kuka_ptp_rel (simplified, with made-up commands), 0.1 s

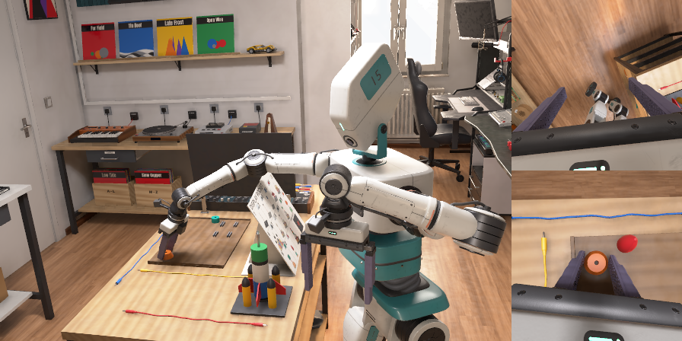R joints 93 37 -120 45 -89 56 55, 677 -480 26, 31 -28 -91, -66 -75 1, 49. L joints 149 72 -123 105 -67 109 -103, 365 393 283, 0 0 -100, 70 -71 0, 128. Torso joints 381. Base. Camera 780 1282 890, -25 -92 -31, -96 29 -7

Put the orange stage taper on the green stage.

R: PTP_REL {A1 1.41, A2 0.60, A3 -0.06, A4 1.55, A5 -0.36, A6 1.03, A7 0.57}
R: GRIP(47.4)
